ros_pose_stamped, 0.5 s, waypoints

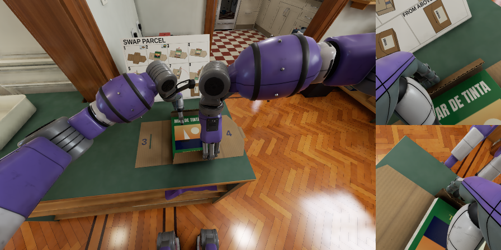R 426 -91 89, 47 4 -88, -88 -6 -47, 96, tips 15 -35 107, 21 129 108, 4 129 109, -12 130 105. L 545 5 65, -28 -18 -94, -96 0 28, 89, tips 15 6 124, 21 -98 126, 4 -99 126, -12 -100 121. Base. Camera 171 -4 474, 61 -3 -79, -5 -100 0
right_pose: {position: {x: 0.4256, y: -0.0910, z: 0.0893}, orientation: {x: -0.709, y: 0.663, z: -0.164, w: 0.178}}
right_gripper: {position: 0.0960}
right_thumb: {thumb_x: 0.0151, thumb_y: -0.0353, thumb_z: 0.1072}
right_index: {index_x: 0.0208, index_y: 0.1285, index_z: 0.1083}
right_middle: {middle_x: 0.0037, middle_y: 0.1292, middle_z: 0.1092}
right_ring: {ring_x: -0.0123, ring_y: 0.1298, ring_z: 0.1054}
left_pose: {position: {x: 0.5451, y: 0.0053, z: 0.0651}, orientation: {x: 0.705, y: -0.689, z: -0.037, w: 0.162}}
left_gripper: {position: 0.0889}
left_thumb: {thumb_x: 0.0151, thumb_y: 0.0055, thumb_z: 0.1242}
left_index: {index_x: 0.0211, index_y: -0.0982, index_z: 0.1261}
left_middle: {middle_x: 0.0038, middle_y: -0.0986, middle_z: 0.1255}
left_ring: {ring_x: -0.0121, ring_y: -0.0999, ring_z: 0.1215}
base: {forward: 0.0000, left: 0.0000, turn_left: 0.000}

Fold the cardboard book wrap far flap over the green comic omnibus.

right_pose: {position: {x: 0.4435, y: -0.0939, z: 0.0933}, orientation: {x: -0.692, y: 0.690, z: -0.145, w: 0.159}}
right_thumb: {thumb_x: 0.0152, thumb_y: -0.0355, thumb_z: 0.1070}
right_index: {index_x: 0.0209, index_y: 0.1279, index_z: 0.1087}
right_middle: {middle_x: 0.0036, middle_y: 0.1286, middle_z: 0.1099}
right_ring: {ring_x: -0.0122, ring_y: 0.1296, ring_z: 0.1055}
left_pose: {position: {x: 0.5294, y: 0.0121, z: 0.0671}, orientation: {x: 0.679, y: -0.704, z: 0.023, w: 0.205}}
left_gripper: {position: 0.0864}
left_thumb: {thumb_x: 0.0152, thumb_y: 0.0054, thumb_z: 0.1243}
left_index: {index_x: 0.0210, index_y: -0.0974, index_z: 0.1256}
left_middle: {middle_x: 0.0040, middle_y: -0.0966, middle_z: 0.1258}
left_ring: {ring_x: -0.0121, ring_y: -0.1001, ring_z: 0.1214}
base: {forward: 0.0000, left: 0.0004, turn_left: 0.000}
